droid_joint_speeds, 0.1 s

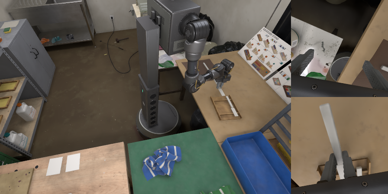R joints -1 7 -3 107 -3 -108 -70, 390 -304 899, -4 -13 -99, 97 -26 0, 15. L joints 24 -6 10 82 -31 -107 23, 549 231 942, 0 0 -100, 0 -100 0, 110. Torso joints 945. Base. Camera -466 -911 1864, 21 60 -77, 93 -37 -4

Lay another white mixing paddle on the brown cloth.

[0.28, -0.06, -0.59, -0.26, -0.08, 0.00, 0.55, 1.00, 0.00, 0.00, -0.01, -0.01, 0.00, 0.00, 0.01, 0.00, 0.000, 0.000, 0.000, 0.00]
